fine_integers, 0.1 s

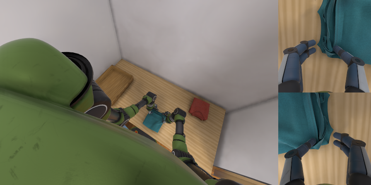R 412 -66 40, 23 30 -92, 97 -1 24, 46, tips 0 -32 145, 12 31 147, -12 31 147. L 415 66 40, 23 -31 -92, -97 2 -24, 46, tips 0 32 145, 12 -31 147, -12 -31 147. Base. Camera 86 35 1021, 38 25 -89, 55 -84 0
41162,-6566,3995,-21233,-21737,-5966,4569,0,-3184,14524,1151,3083,14670,-1152,3109,14667,41450,6600,4008,20807,-22033,6015,4595,0,3195,14546,1152,-3144,14684,-1152,-3075,14659,0,0,0

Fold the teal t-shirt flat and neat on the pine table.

41292,-6605,4588,-21204,-21854,-6137,4650,0,-3206,14527,1152,3094,14663,-1151,3121,14661,41507,6685,4609,20884,-22070,6194,4572,0,3165,14544,1151,-3146,14691,-1151,-3091,14658,18,4,0
